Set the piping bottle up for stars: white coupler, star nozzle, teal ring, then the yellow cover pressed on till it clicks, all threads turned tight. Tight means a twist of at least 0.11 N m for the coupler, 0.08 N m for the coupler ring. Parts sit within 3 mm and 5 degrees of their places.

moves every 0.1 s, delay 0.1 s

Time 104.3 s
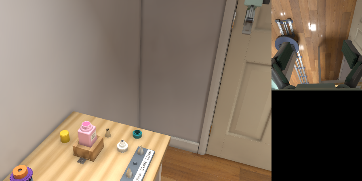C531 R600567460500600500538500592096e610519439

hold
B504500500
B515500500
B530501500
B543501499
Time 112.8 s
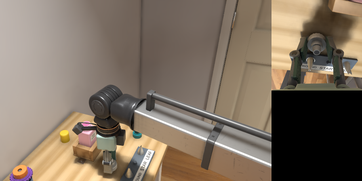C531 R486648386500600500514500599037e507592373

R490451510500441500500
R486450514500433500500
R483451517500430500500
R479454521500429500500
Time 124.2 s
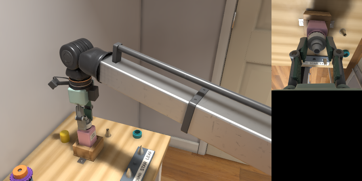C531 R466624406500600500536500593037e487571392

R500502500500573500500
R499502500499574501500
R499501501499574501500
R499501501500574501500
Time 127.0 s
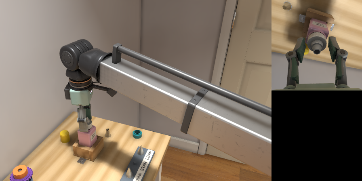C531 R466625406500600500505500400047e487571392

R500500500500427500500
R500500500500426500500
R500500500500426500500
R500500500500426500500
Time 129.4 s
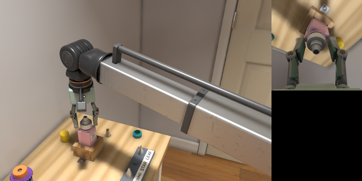C531 R466625406500600500404500473047e487571392

hold
hold
hold
hold
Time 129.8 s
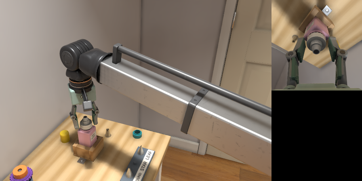C531 R466625406500600500407500463047e487571392

hold
hold
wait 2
R500500500500516500500
R500501500500534500500
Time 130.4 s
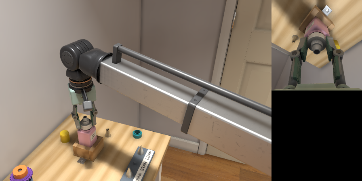C531 R466625406500600500407500463036e487571392

R499501500500553500500
R499501500500564500500
R499501500500571500500
R499501500500573500500
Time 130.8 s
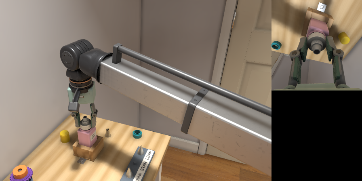C531 R467625406500600500401500511036e487571392

R499501500500574500500
R499501500500574500500
R499501500500575501500
R499501500500575501500
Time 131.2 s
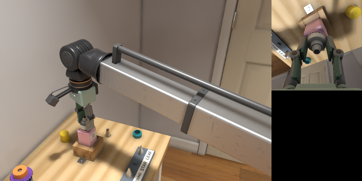C531 R467625406501600500441500581036e487571392

R499501500500575501500
R499501501500575500500
R499501500500575500500
R499501500500575500500
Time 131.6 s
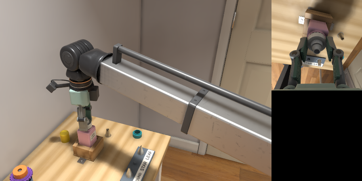C531 R466625406500600500522500598036e487571392

R500501500500574500500
R500501500500574501500
R500501500500575501500
R499501501500575501500
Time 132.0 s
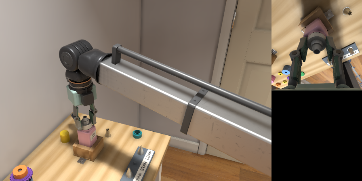C531 R467625406501600500587499548036e486572392

R499501501500575501500
R499501501500575501500
R499501501500575501500
R499501500500574501500
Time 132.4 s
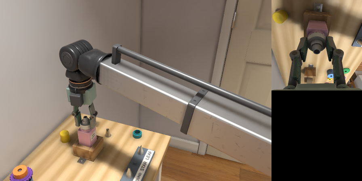C531 R467626406501600500594499466036e486572392

R499501500500574501500
R499501500501572501500
R500501501501561500500
R500501501500546500500
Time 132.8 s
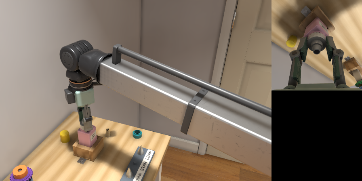C531 R466626406500600500538500407036e487572392

R500501501500528500500
hold
hold
R500500501
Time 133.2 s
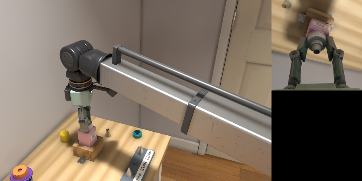C531 R466626406500600500499500400037e487572392

hold
hold
R500500501500501500515
hold
hold
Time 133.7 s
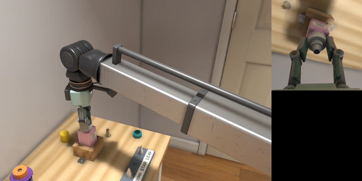C531 R466626406500600500497500400037e487572392

hold
hold
hold
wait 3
R500488500500498500500
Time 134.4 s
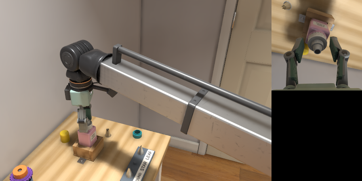C531 R466626406500600500497500400052e487572392

R501475502500496500500
R508461512500494500500
R517458524500493500486
R527476538500492500500
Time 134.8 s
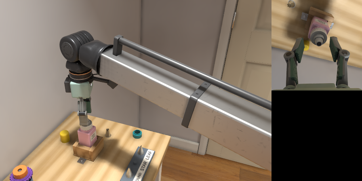C531 R467618408500600500501500400052e487566393

R532502545500491500500
R530531542500491500500
R524551535500491500500
R516559523501491500500
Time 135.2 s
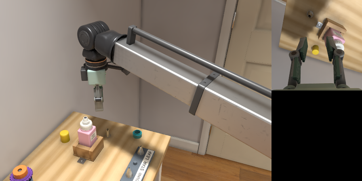C531 R477619421500600499511499401038e495564405

R509558514501491500500
R505547507501493500500
R502534503500495500500
R501520501500497500500
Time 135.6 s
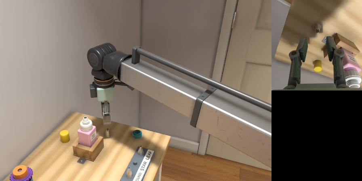C531 R480637426500600500520500402038e499580410

R500510500
hold
hold
hold
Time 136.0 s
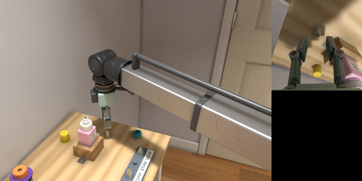C531 R480640426500600500522500402038e499585410

R500509499
R501517499
R501524499
R500524499
R500521500
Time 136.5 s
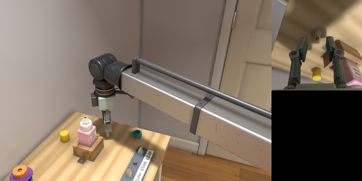C531 R481645426500600500522500402038e500589410

R500518500
R500513500
R500509500
hold
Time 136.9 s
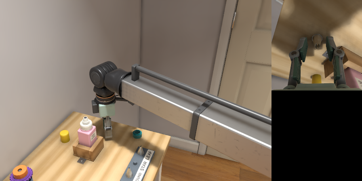C531 R481651426500600500522500402038e500594410

hold
hold
R500500500500500500477
hold
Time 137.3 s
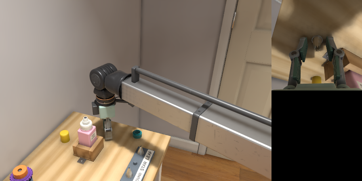C531 R481652426500600500522500402038e500595410

hold
hold
hold
hold
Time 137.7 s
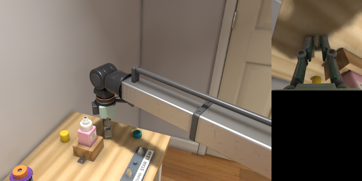C531 R481652426500600500522500402017e500595410

hold
hold
R500491500
R499481499500498500500
R497467496500488500500
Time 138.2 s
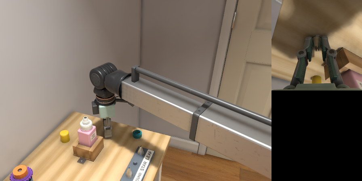C531 R481651426500600500522500402017e500595410

R495456493500475500500
R492448489500459500500
R490445486500448500500
R487444482500441500500
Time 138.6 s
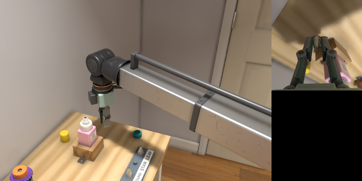C531 R479637424500600500551500414017e498584408

R485445478500438500500
R482448475500437500500
R481453473500437500500
R480464472500437500500
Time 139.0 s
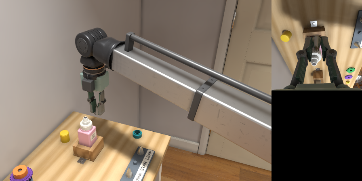C531 R475621418500600500591500458017e494567402

R480477472500439499500
R483491477500449499500
R487501483500462500500
R493505490500477500500
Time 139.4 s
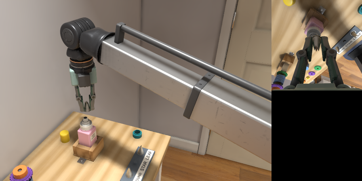C531 R468611408500600500595500530017e488559394

hold
hold
hold
hold
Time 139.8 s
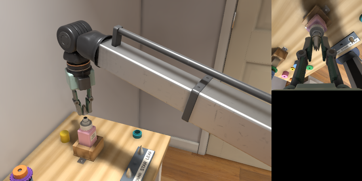C531 R466612406500600500590500544017e487560392

R500505500
R500510499
R500513499
R500513499
R500511500
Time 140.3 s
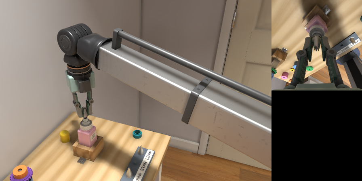C531 R466615406500600500590500544017e487562392

R500509500
R500507500
R500505500
R500504500
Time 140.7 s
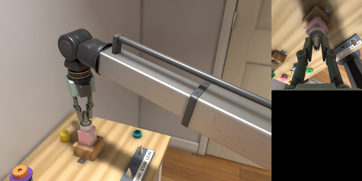C531 R466618406500600500590500544017e487565392

hold
R500501500
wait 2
R500501500500500500515
hold
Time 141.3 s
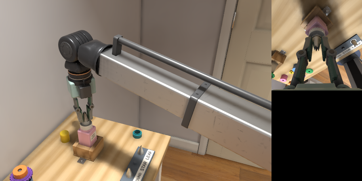C531 R467619406500600500590500544017e487566392

hold
hold
hold
hold
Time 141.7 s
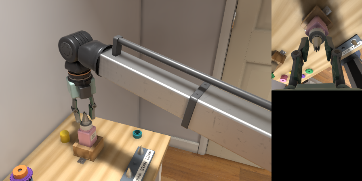C531 R466619406500600500590500544032e487566392

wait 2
R500487500500489500500
R502474501500477500500
R514464507500463500500
R529464514500454500520
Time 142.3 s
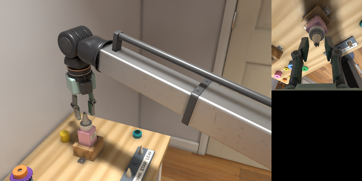C531 R467614406500600500582500557032e487563392

R545483522500448500500
R555507526500445500500
R557530527500444500500
R556543526500444500500
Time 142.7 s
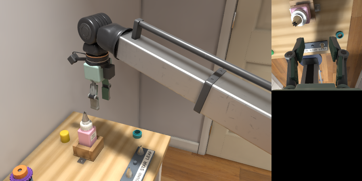C531 R481610413500600500538500593053e498557397

R553551524500444499500
R549554522500444499500
R543553520500444500500
R536549517500446500500
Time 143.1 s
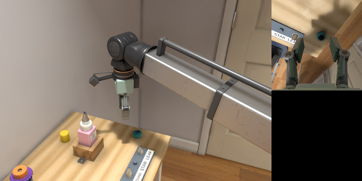C531 R496624420500600500483500599052e515571403

R527540512500454500500
R518530509501466500500
R510518505501480500500
hold
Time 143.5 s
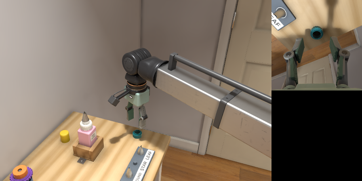C531 R507639425500600500432500574052e524583407

hold
R501501500500499500500
hold
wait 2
R500508500
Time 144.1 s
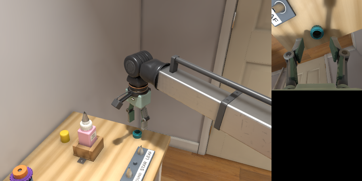C531 R508641426500600500428500570052e525585408

R500517500
R500523500
R500524500
R500521500
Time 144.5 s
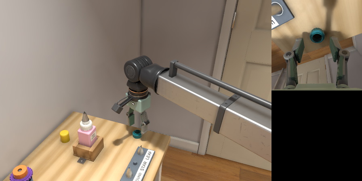C531 R508646426500600500428500570052e525589408

R500518500
R500512500
R500508500
hold
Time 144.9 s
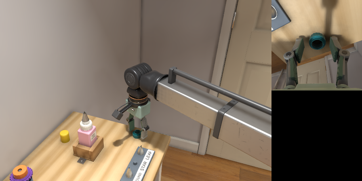C531 R508652425500600500428500570052e525594408

R500503500
hold
R500501500500500500475
hold
